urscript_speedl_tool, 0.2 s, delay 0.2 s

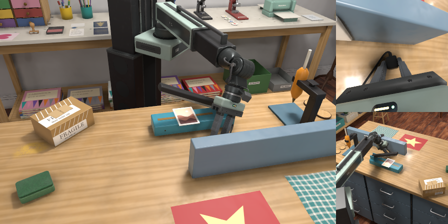R 185 628 733, -28 86 -42, -82 -44 -36, 35. Camera 1550, 1 58 82, 100 -2 0

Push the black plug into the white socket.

speedl(in_tool([0.014, 0.030, -0.057, 0.00, 0.00, 0.00]), a=5)
rq_move(196)
